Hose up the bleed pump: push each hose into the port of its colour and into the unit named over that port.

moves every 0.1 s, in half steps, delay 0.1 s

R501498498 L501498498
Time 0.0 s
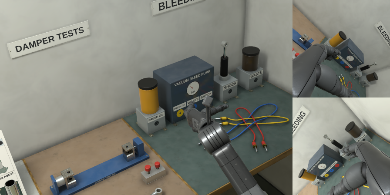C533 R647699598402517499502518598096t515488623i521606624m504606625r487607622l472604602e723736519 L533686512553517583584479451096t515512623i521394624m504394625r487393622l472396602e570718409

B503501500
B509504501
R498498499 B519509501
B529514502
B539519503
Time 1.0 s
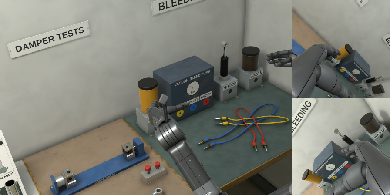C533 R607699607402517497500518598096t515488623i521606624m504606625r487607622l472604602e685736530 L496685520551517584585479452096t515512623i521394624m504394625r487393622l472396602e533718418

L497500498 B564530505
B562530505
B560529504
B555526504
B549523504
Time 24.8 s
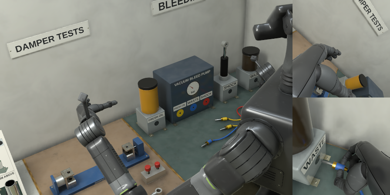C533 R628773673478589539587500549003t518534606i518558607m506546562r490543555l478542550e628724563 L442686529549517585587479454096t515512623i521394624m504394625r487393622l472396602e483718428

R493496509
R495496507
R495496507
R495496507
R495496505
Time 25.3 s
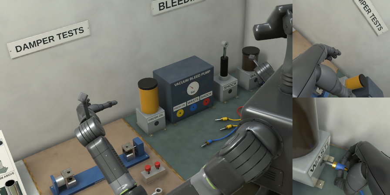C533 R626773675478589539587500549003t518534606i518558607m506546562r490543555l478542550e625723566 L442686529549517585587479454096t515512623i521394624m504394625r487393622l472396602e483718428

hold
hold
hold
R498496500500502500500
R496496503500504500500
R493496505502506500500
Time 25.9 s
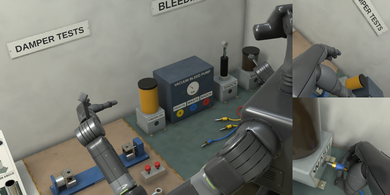C533 R626773676478589539587500549003t518534606i518558607m506546562r490543555l478542550e624722567 L442686529549517585587479454096t515512623i521394624m504394625r487393622l472396602e483718428

R493496507502506500500
R493496509500506500500t501517491i503483489m500499501
R493494511500504500500t502519489i504481487
R490494513t503522486i504479484
R488496513t504525484i505477482
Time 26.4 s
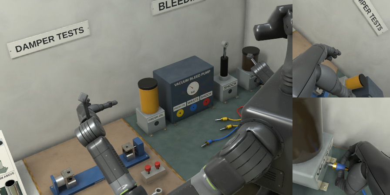C533 R625773678480589540590500545002t516534606i519558607m506545563r490543555l478542550e622720569 L443686529549517585587479454096t515512623i521394624m504394625r487393622l472396602e483718428

R488494515t505527481i506475479
R488494515502500500500t506528480i506474479
R488494517
R488494519t507527481
R485494520
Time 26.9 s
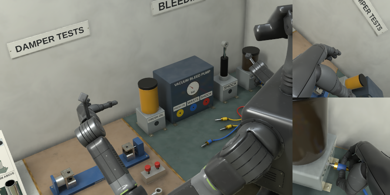C533 R624773679481589540590500544001t514535605i518558607m506545563r490543555l478542550e620718571 L443685528549517585587479454096t515512623i521394624m504394625r487393622l472396602e483718428

R483494522
R481494524
R481494526
R483494520502498500500
hold
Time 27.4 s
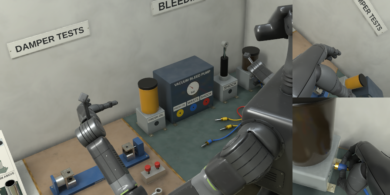C533 R622773682481589541590500543001t513536605i518559607m506545563r490543555l478542550e617715574 L443685528549517585587479454096t515512623i521394624m504394625r487393622l472396602e483718428

hold
hold
R493494507
R496494502
R498494496
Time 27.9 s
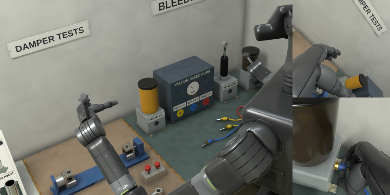C533 R622773682481589541590499543001t513536605i518559607m506545563r490543555l478542550e617716573 L443685528549517585587479454096t515512623i521394624m504394625r487393622l472396602e483718428

R501494492
hold
hold
Rt507526483i506474481
R499494494t503513492i503486492
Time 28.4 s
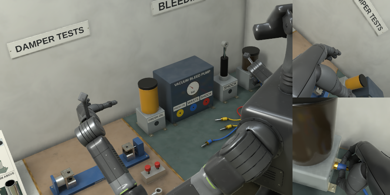C533 R622773681480589541590499544001t515536605i518559607m506545563r490543555l478542550e618717572 L442686529549517585587479455096t515512623i521394624m504394625r487393622l472396602e483718428

Rt499500500i500499500
R501494494t499499500i500501500
R503494492t500498499i500501499
R503488492t500498500i500501499
R505480491t500497499i500502499
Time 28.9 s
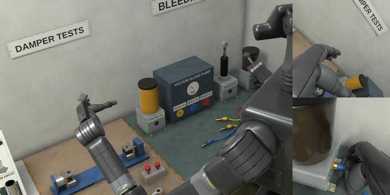C533 R622773680480589541590499544005t515533605i518562608m506545563r490543555l478542550e619718571 L442686529549517585587479454096t515512623i521394624m504394625r487393622l472396602e483718427

R513460475t500496500i500503499
R520446454500498500500t501497500i500502500m500499503r500498502l500499502
R505448424500486502500t502499501m500499507r500499503l501498505
R479462403498472502500t502500501m500498507r500498507l500499504
R444482395496460503500m500500506l501499505
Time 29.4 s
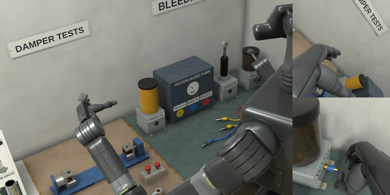C533 R625764673479589541589500546009t515529606i518564607m506544566r490541557l478541552e626725563 L442686529549517585587479454096t515512623i521394624m504394625r487393622l472396602e483718427

R421492404496454503500t501500500m500500505l500499504e541536426
R406500410494448503500r500500502l501499504e537524440
R404502414494444503500r500500502l500500502e538514450
R402502414494442503500r500500502e535508458
R402502414494440503500r500500502l500500501e534502466
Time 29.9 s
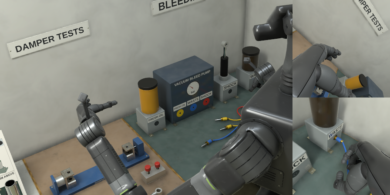C533 R604762648463590524562504579009t517530606i518564608m506543574r490540564l478539559e638734543 L442686529549517585587479454096t515512623i521394624m504394625r487393622l472396602e483718428

R402502412492440501500e529498475
R402506414492442501500e524496483
R403518416494448501500e516498488
R407536420494452501500e506502487
R422552432496460502500e498506486
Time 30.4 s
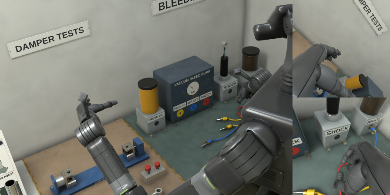C533 R581765627457590501521509597009t517530606i518564608m506543574r490540566l478539560e643734539 L442686529549517585587479454096t515512623i521394624m504394625r487393622l472396602e483718428

R440558448496470502500
R464546465498482500500
R480526481498490500500
R493508493
R498502498
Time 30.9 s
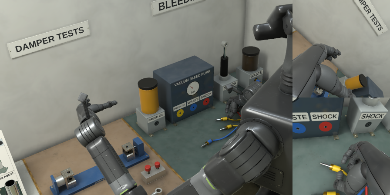C533 R570775617458590490502512599009t517530606i518564608m506543574r490540566l478539560e642735537 L442686529549517585587479454096t515512623i521394624m504394625r487393622l472396602e483718428

hold
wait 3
R502498500
hold
hold
hold
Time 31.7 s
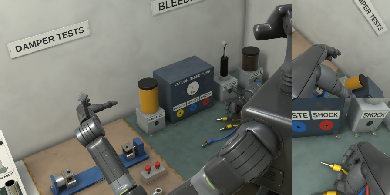C533 R570776617458590490502512599009t517530606i518564608m506543574r490540566l478539560e642735537 L442686529549517585587479454096t515512623i521394624m504394625r487393622l472396602e483718428

R498502500
R494508499
R492516499
R492522499500498498500
R494526499
R494524499
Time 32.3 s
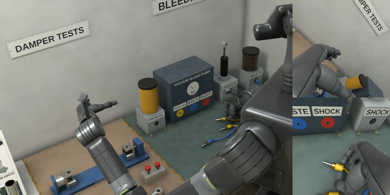C533 R569780617459590490501512599009t517530606i518564608m506543574r490540566l478539560e640735537 L442686529549517585587479454096t515512623i521394624m504394625r487393622l472396602e483718428

R496518500
R498508500
R500502500
hold
hold
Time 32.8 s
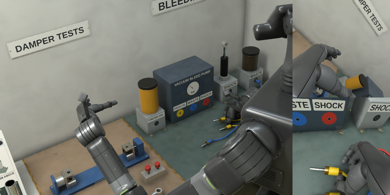C533 R568783617459590490501512599009t517529606i518564607m506543574r490540566l478539560e639736537 L442686529549517585587479454096t515512623i521394624m504394625r487393622l472396602e483718428

hold
Ri499501501
Rt501499500
hold
hold
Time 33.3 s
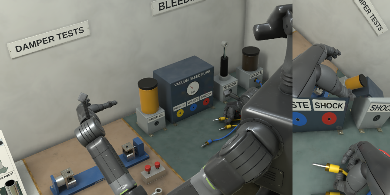C533 R568783617459590490501512599010t517529606i518564608m506543574r490540566l478539560e639736537 L442686529549517585587479454096t515512623i521394624m504394625r487393622l472396602e483718428

hold
hold
hold
Rt500501500
hold
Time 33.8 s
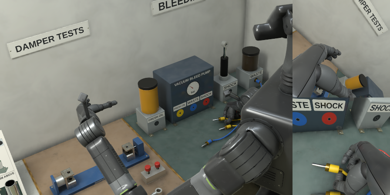C533 R568783617459590490501512599010t518529606i518564608m506543574r490540566l478539560e639736537 L442686529549517585587479454096t515512623i521394624m504394625r487393622l472396602e483718428

Ri499501500
hold
Ri499502501
hold
hold
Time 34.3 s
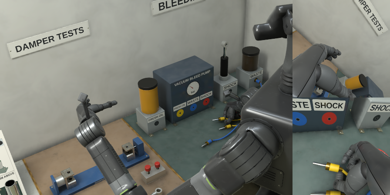C533 R568783617459590490501512599009t518529606i518565608m506543574r490540566l478539560e639736537 L442686529549517585587479454096t515512623i521394624m504394625r487393622l472396602e483718428

hold
hold
hold
hold
hold
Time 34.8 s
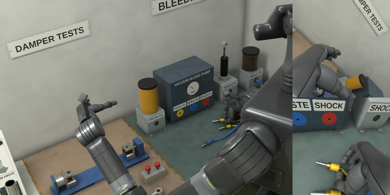C533 R568783617459590490501512599009t518530606i517565608m506543574r490540566l478539560e639736537 L442686529549517585587479454096t515512623i521394624m504394625r487393622l472396602e483718428

hold
hold
hold
R502492500
R502484498
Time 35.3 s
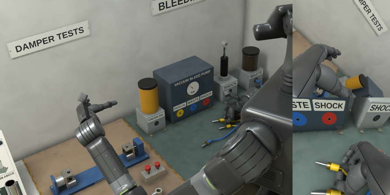C533 R568782617459590490501512599010t518530606i517565608m506543574r490540566l478539560e639736537 L442686529549517585587479454096t515512623i521394624m504394625r487393622l472396602e483718428

R504466498
R506454499i500499499
R510462499
R512482497
R510496497i500499500
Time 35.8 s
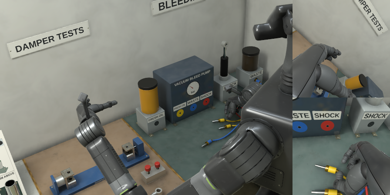C533 R570776617459590490501512599010t518529606i517566608m506543574r490540566l478539560e641735537 L442686529549517585587479454096t515512623i521394624m504394625r487393622l472396602e483718428

R506498499
hold
hold
hold
hold
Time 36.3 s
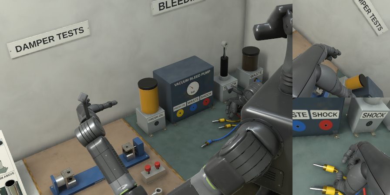C533 R571776617459590490501512599010t518529606i517565608m506543574r490540566l478539560e642735537 L442686529549517585587479454096t515512623i521394624m504394625r487393622l472396602e483718428

hold
hold
hold
hold
hold
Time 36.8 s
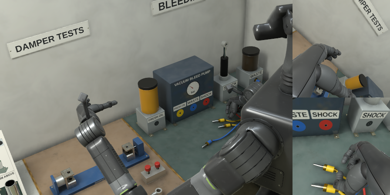C533 R571776617459590490501512599010t518529606i517565608m506543574r490540566l478539560e642735537 L442686529549517585587479454096t515512623i521394624m504394625r487393622l472396602e483718428

hold
hold
hold
hold
hold
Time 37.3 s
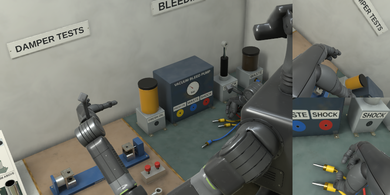C533 R571776617459590490501512599010t518529606i517565608m506543574r490540566l478539560e642735537 L442686529549517585587479454096t515512623i521394624m504394625r487393622l472396602e483718428

hold
hold
hold
hold
hold
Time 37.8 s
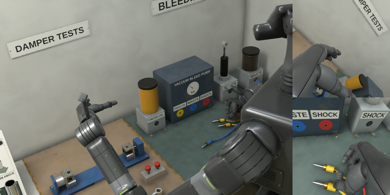C533 R571776617459590490501512599010t518529606i517565608m506543574r490540566l478539560e642735537 L442686529549517585587479454096t515512623i521394624m504394625r487393622l472396602e483718428

hold
hold
hold
hold
hold
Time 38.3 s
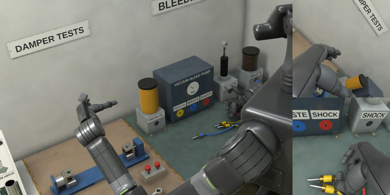C533 R571776617459590490501512599010t518529606i517565608m506543574r490540566l478539560e642735537 L442686529549517585587479454096t515512623i521394624m504394625r487393622l472396602e483718428

hold
hold
hold
hold
hold
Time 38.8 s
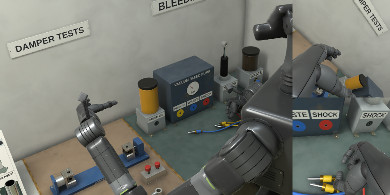C533 R571776617459590490501512599010t518529606i517565608m506543574r490540566l478539560e642735537 L442686529549517585587479454096t515512623i521394624m504394625r487393622l472396602e483718428

hold
hold
hold
hold
hold
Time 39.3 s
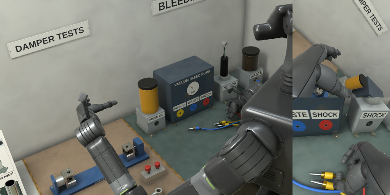C533 R571776617459590490501512599010t518529606i517565608m506543574r490540566l478539560e642735537 L442686529549517585587479454096t515512623i521394624m504394625r487393622l472396602e483718428

hold
hold
hold
hold
hold
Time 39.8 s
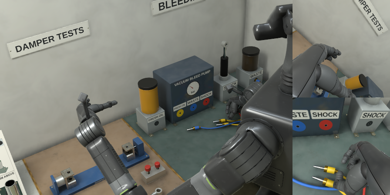C533 R571776617459590490501512599010t518529606i517565608m506543574r490540566l478539560e642735537 L442686529549517585587479454096t515512623i521394624m504394625r487393622l472396602e483718428

hold
hold
R498498498
R494502497500498500500
R489506495500496500500
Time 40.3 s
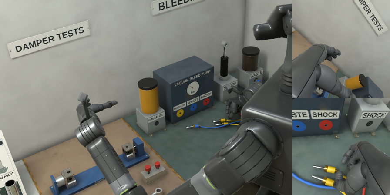C533 R571776617459590490501512599010t518529606i517565608m506543574r490540566l478539560e642735537 L442686529549517585587479454096t515512623i521394624m504394625r487393622l472396602e483718428

R481514494500490502500
R473518491500486502500
R475526491500488502500
R481526494
R491522495
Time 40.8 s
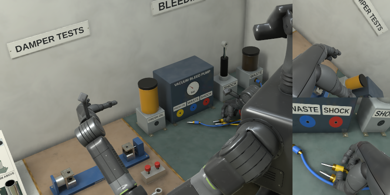C533 R565781616458590486493512599009t518530606i517565608m506543574r490540566l478539560e640735538 L442686529549517585587479454096t515512623i521394624m504394625r487393622l472396602e483718428

R497514496
R501512494500500498500t499498501
R500512496
Rt498498502
Rt498498503
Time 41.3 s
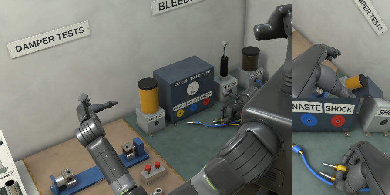C533 R565781616459590486492511599009t519530605i517565608m506543574r490540566l478539560e639735539 L442686528549517585587479454096t515512623i521394624m504394625r487393622l472396602e483718428

Rt498498503
Rt497498503
hold
Rt497497502
hold
